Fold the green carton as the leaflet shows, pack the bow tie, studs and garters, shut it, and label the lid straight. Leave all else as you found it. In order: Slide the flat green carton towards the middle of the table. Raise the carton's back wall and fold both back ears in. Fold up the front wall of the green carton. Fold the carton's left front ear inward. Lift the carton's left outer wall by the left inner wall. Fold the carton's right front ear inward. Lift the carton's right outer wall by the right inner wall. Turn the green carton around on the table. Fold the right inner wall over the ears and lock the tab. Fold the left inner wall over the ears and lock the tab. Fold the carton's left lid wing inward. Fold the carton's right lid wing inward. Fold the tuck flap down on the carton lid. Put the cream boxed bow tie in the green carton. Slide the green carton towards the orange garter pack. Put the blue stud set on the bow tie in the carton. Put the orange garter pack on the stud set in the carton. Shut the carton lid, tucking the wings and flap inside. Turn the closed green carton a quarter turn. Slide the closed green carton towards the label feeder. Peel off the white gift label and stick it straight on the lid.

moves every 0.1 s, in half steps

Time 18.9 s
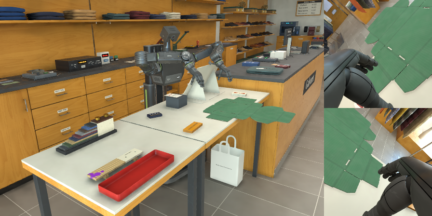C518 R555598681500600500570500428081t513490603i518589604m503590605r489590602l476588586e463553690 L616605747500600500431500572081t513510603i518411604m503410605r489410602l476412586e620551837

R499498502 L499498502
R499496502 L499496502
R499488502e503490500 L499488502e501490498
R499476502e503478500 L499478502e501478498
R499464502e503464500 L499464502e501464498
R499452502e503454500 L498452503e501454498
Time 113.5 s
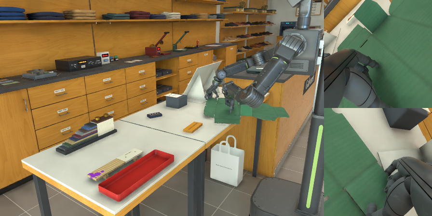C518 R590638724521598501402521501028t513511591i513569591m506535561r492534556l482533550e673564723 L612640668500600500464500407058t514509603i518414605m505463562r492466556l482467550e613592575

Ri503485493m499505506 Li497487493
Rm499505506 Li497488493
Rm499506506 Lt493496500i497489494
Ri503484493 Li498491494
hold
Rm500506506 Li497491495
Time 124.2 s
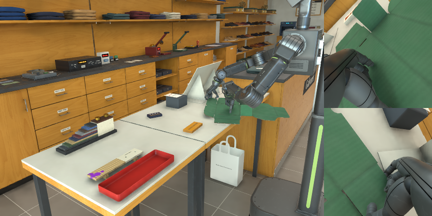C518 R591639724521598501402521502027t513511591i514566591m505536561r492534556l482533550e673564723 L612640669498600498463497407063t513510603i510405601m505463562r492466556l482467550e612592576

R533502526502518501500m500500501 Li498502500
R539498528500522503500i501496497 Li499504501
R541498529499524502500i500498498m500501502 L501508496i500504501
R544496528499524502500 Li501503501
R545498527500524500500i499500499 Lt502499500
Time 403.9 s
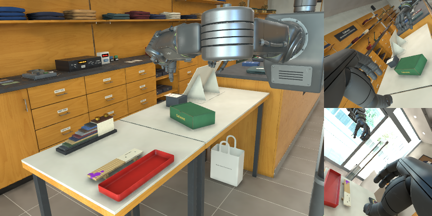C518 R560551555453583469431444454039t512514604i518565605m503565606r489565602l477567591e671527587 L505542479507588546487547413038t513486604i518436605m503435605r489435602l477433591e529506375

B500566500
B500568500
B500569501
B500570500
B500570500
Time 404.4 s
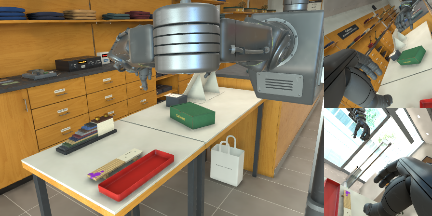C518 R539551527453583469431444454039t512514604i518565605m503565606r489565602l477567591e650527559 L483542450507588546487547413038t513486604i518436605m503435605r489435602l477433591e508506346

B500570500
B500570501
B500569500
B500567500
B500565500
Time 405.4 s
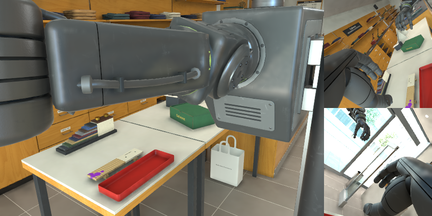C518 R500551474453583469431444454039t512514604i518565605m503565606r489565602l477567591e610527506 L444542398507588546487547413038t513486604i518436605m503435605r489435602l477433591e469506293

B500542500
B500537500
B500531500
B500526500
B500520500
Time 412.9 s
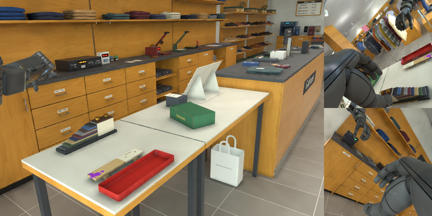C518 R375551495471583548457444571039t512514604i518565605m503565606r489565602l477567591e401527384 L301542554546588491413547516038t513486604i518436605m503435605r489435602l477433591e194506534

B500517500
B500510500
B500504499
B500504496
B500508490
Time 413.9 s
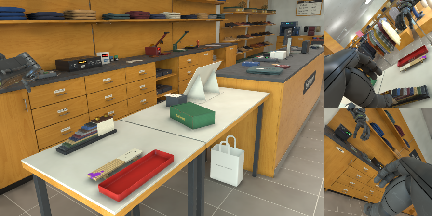C518 R369551494477583551466444575039t512514604i518565605m503565606r489565602l477567591e383527383 L302542561545588486416547527038t513486604i518436605m503435605r489435602l477433591e193506553

B501540448
B501544442
B502548437
B503552433
B503556428
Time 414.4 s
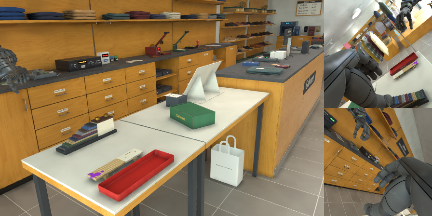C518 R362551490487583555481444580039t512514604i518565605m503565606r489565602l477567591e352527378 L310542568541588477423547543038t513486604i518436605m503435605r489435602l477433591e202506585

B503558424
B504561420
B504563418
B504565415
B505566413
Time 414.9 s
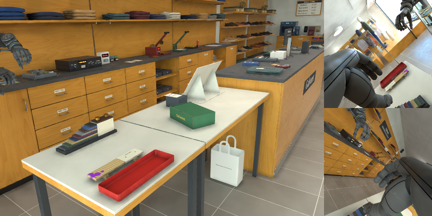C518 R350551487505583556508444582039t512514604i518565605m503565606r489565602l477567591e309527382 L325542578532588465440547565038t513486604i518436605m503435605r489435602l477433591e225506624

B505568412
B505568412
B504568412
B505567412
B505567413
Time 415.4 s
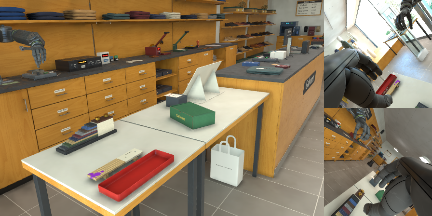C518 R337551488523583551533444576039t512514604i518565605m503565606r489565602l477567591e266527401 L342542582519588457464547580038t513486604i518436605m503435605r489435602l477433591e262506657

B505565415
B504563417
B503561420
B503559424
B503555428
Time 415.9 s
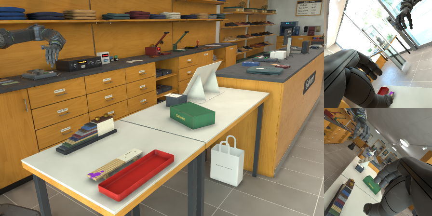C518 R327551492537583543553444563039t512514604i518565605m503565606r489565602l477567591e233527430 L359542581506588453488547588038t513486604i518436605m503435605r489435602l477433591e304506676

B503552432
B502548437
B502544443
B502539449
B501535454
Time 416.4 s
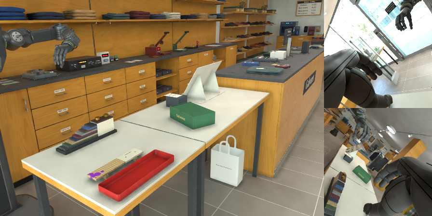C518 R320551497545583534566444550039t512514604i518565605m503565606r489565602l477567591e215527457 L370542577496588453507547588038t513486604i518436605m503435605r489435602l477433591e338506681

B500530460
B500525467
B500520475
B500514482
B500509489
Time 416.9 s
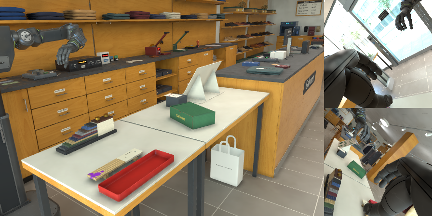C518 R317551499548583529570444544039t512514604i518565605m503565606r489565602l477567591e207527472 L375542574491588454516547587038t513486604i518436605m503435605r489435602l477433591e355506681

hold
B500503499
B500505500
B499509499
B499513499
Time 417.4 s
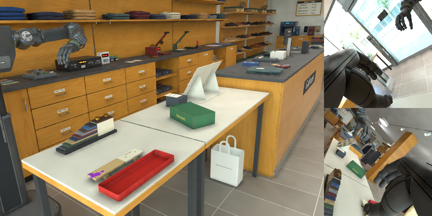C518 R318551500548583529570444543039t512514604i518565605m503565606r489565602l477567591e208527475 L376542575491588454516547587038t513486604i518436605m503435605r489435602l477433591e357506682

B498518499
B498522499
B498525499
B498529499
B497532498
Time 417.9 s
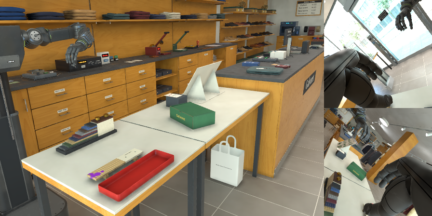C518 R325551511548583529571444543039t512514604i518565605m503565606r489565602l477567591e214527485 L383542585491588454516547587038t513486604i518436605m503435605r489435602l477433591e364506692

B497536498
B497539498
B496543498
B496545498
B496548498
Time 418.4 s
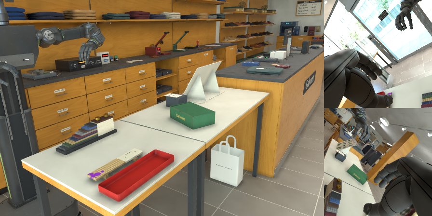C518 R335551527548583529571444542039t512514604i518565605m503565606r489565602l477567591e225527502 L394542600491588454517547587038t513486604i518436605m503435605r489435602l477433591e377506708

B496551497
B495555497
B495557497
B495559497
B495561497
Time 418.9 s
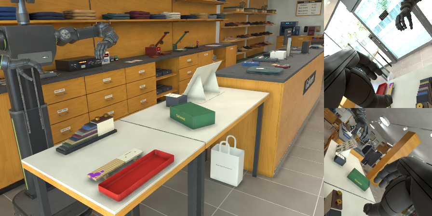C518 R350551550549583528571444542039t512514604i518565605m503565606r489565602l477567591e240527526 L410542623490588454518547586038t513486604i518436605m503435605r489435602l477433591e394506731

B494564497
B494565496
B494567496
B494569497
B494570497
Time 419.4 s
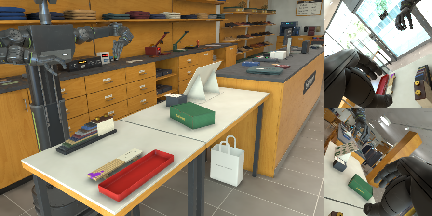C518 R371551580549583528572444541039t512514604i518565605m503565606r489565602l477567591e258527555 L431542652490588454519547586038t513486604i518436605m503435605r489435602l477433591e414506758

B494571496
B494572496
B494573496
B494573496
B494573496
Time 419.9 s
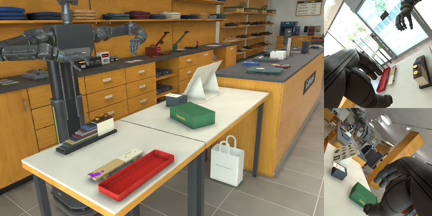C518 R392551610549583527572444540039t512514604i518565605m503565606r489565602l477567591e279527587 L453542681489588454520547586038t513486604i518436605m503435605r489435602l477433591e438506787

B494573497
B494573497
B493573496
B493572496
B494571496
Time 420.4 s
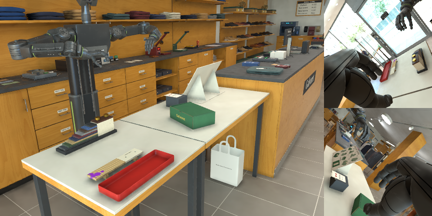C518 R413551640550583526573444539039t512514604i518565605m503565606r489565602l477567591e300527618 L476542710488588454521547586038t513486604i518436605m503435605r489435602l477433591e461506816

B494570496
B494570496
B494568497
B495566497
B495564497
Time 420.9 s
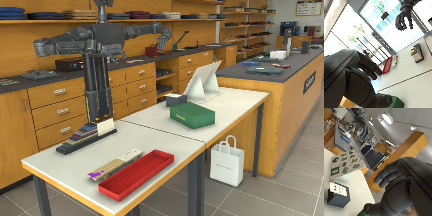C518 R432551665550583526573444538039t512514604i518565605m503565606r489565602l477567591e320527647 L495542735488588455522547585038t513486604i518436605m503435605r489435602l477433591e484506843

B495563497
B494561497
B495558497
B495555497
B496553497
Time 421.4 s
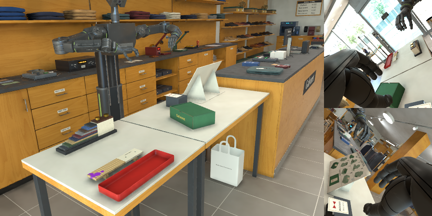C518 R450551689550583525574444537039t512514604i518565605m503565606r489565602l477567591e338527672 L514542758487588455523547585038t513486604i518436605m503435605r489435602l477433591e505506867

B496550497
B496547497
B496544498
B496541498
B497537498
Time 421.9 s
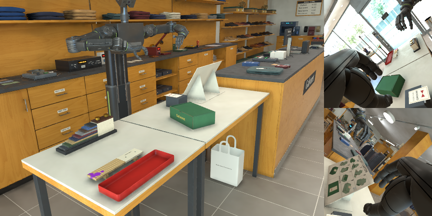C518 R466551709551583524574444537039t512514604i518565605m503565606r489565602l477567591e352527692 L530542777487588455524547585038t513486604i518436605m503435605r489435602l477433591e520506885

B497534498
B497531499
B497527499
B498523499
B499519499
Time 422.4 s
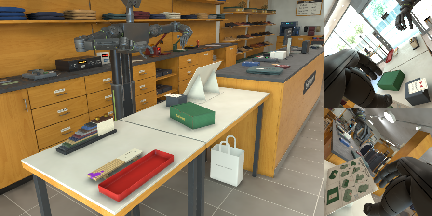C518 R474551720551583524574444536039t512514604i518565605m503565606r489565602l477567591e361527704 L539542788487588455525547585038t513486604i518436605m503435605r489435602l477433591e530506896

B499515499
B499512499
B499508499
hold
hold
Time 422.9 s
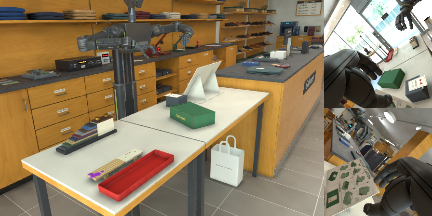C518 R477551723551583524575444536039t512514604i518565605m503565606r489565602l477567591e364527709 L542542791487588455525547585038t513486604i518436605m503435605r489435602l477433591e534506900

hold
hold
hold
hold
hold
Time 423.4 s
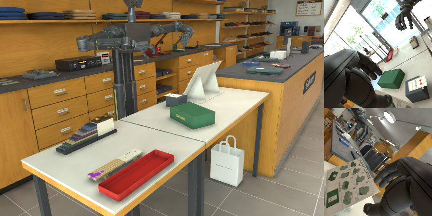C518 R476551723551583524574444536039t512514604i518565605m503565606r489565602l477567591e364527708 L542542791487588455525547585038t513486604i518436605m503435605r489435602l477433591e534506900

R499500502
R501502498498502499500
R505506493496504499500
R512512489493508500500
R518516485488510499500
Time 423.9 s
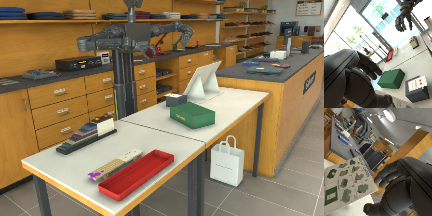C518 R478552722551583521575444535039t512514604i518565605m503565606r489565602l477567591e365527708 L542542791487588455525547585038t513486604i518436605m503435605r489435602l477433591e534506900

R525518481487514498500
R531520477483516496500
R538520473480516493500
R544518472478518489500
R550514474474518484500
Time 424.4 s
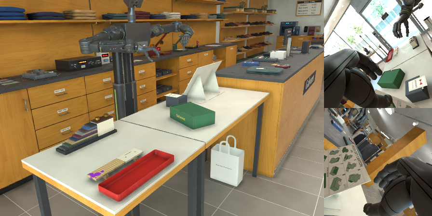C518 R485556716556583505577446534039t512514604i518565605m503565606r489565602l477567591e369530707 L542542791487588455525547585038t513486604i518436605m503435605r489435602l477433591e534506900

R555508480473516479500
R560500488470512474500e541520487
R564490499469506468500e546520486
R566482514468498463500e552516485
R566476534467490460500e558516484
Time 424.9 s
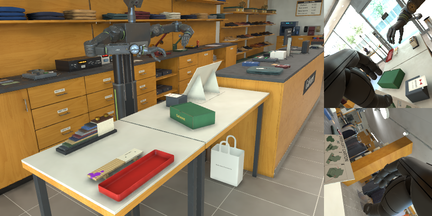C518 R498555714571569487568439541039t512514604i518565605m503565606r489565602l477567591e377535704 L542542791487588455525547585038t513486604i518436605m503435605r489435602l477433591e534505900

R563472556467480457500e560514484
R558472580464468457500
R547478604463456459500e566508486
R535490625461444465500e571502486
R519508640459434471500e572498487
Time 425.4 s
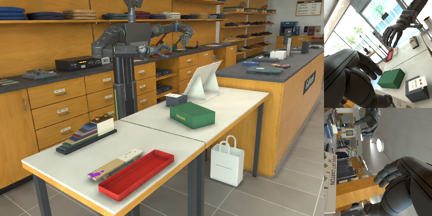C518 R509550729588546491540437566039t512514604i518565605m503565606r489565602l477567591e389537701 L542542791487588455525547585038t513486604i518436605m503435605r489435602l477433591e534506900

R500530649455426481500e574494489
R481556648450420492500e576488490
R467582638444418503500e575486491
R453604619438420512500e575484494
R443624592429424521500e574480496
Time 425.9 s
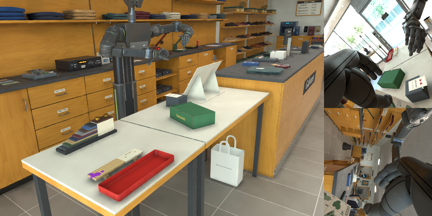C518 R506563760586545526489467594039t512514604i518565605m503565606r489565602l477567591e404536699 L542542791487588455525547585038t513486604i518436605m503435605r489435602l477433591e534505900

R437636558423432526500e571474496
R436642521415440531500e570468498
R442640486411450533500e568470501
R451630456408460530500e564470503
R462614429406470527500e560472505
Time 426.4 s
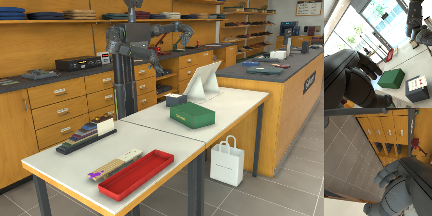C518 R494592762564575520455514588039t512514604i518565605m503565606r489565602l477567591e416531699 L542542791487588455525547585038t513486604i518436605m503435605r489435602l477433591e534505900

R476596410406478519500e557468506
R486574398410486513500e550468506
R498552396415490506500e549468507
R506534397421494501500
R513518404429498497500
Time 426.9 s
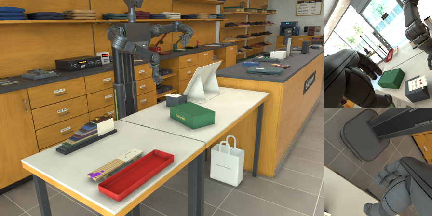C518 R492605743557580483445553565039t512514604i518565605m503565606r489565602l477567591e426525700 L542542791487588455525547585038t513486604i518436605m503435605r489435602l477433591e534505900

R517506414437500492500
R517496427447500492500
R515492440457500492500
R512490455469500493500e518486505
R508492471479500492500
